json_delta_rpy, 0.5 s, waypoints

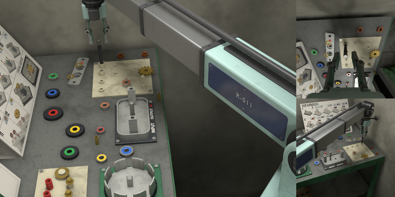R 878 -340 117, 0 0 -100, -80 -61 0, 35. Base. Camera -43 654 934, 47 -63 -62, -83 -56 -5

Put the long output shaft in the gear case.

{"arm": {"position": {"x": -0.1, "y": 0.0, "z": -21.0}, "grip": 0.00}, "base": {"forward": 0.1, "left": -0.1, "turn_left": 0.0}}
